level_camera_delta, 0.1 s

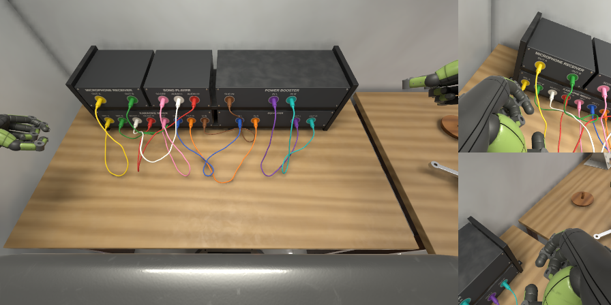R 362 259 324, -40 74 54, 89 19 41, 14, tips 17 26 107, 17 68 107, 6 43 74, -10 41 66, -22 39 59. L -423 371 276, 70 66 27, 49 -17 -86, 15, tips 17 -26 107, 17 -68 108, 6 -44 74, -10 -40 66, -21 -39 59. Base. Head 0 58. Camera 639, 0 85 53, 100 0 0

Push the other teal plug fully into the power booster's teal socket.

R536461470506490503499t500500500i500500500m500500500r500500500l501500500 L500500500500500500500t500501500i500500500m500500500r500500500l500500500 B500500500
